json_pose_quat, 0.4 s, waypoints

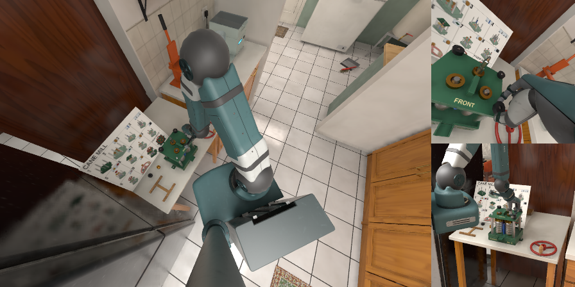R 428 150 187, 0 0 -100, 94 34 0, 9, tips 10 29 124, 20 63 126, 7 44 72. Base. Camera -2 151 929, 41 -15 -90, -35 -94 0
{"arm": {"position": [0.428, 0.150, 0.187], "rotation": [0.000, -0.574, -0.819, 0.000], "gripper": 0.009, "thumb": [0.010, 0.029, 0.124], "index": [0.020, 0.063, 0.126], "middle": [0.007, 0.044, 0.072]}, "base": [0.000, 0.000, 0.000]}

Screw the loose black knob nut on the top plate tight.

{"arm": {"position": [0.427, 0.150, 0.187], "rotation": [0.002, -0.573, -0.819, 0.000], "gripper": 0.011, "thumb": [0.017, 0.025, 0.124], "index": [0.015, 0.067, 0.126]}, "base": [-0.001, 0.000, 0.000]}
